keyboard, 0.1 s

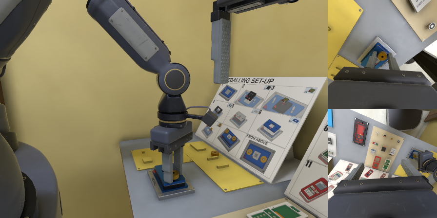R 113 0 191, 0 100 0, -67 0 75, 110. L 18 232 408, 0 100 0, -58 0 -82, 32. Base. Camera 1078, 0 18 98, 100 2 0

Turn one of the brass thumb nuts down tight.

L> s1 q1 x32
